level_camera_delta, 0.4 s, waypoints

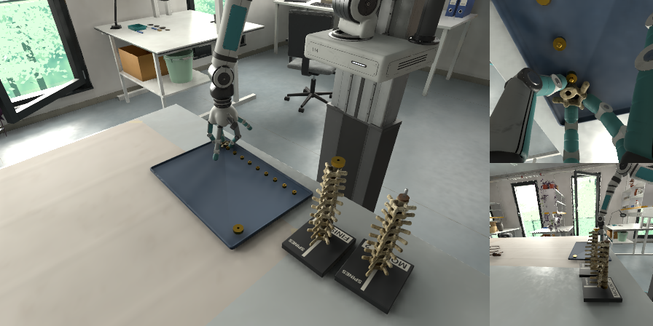R -83 605 967, 0 100 0, -86 0 51, 30, tips 0 -23 147, 111 -36 131, 14 19 147, -13 18 147, -112 -36 129. Base. Camera 626, -1 59 81, 100 2 0

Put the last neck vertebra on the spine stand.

R500500500500500500482t500513493i492502507m493490494r507490494l507502506 B500500500
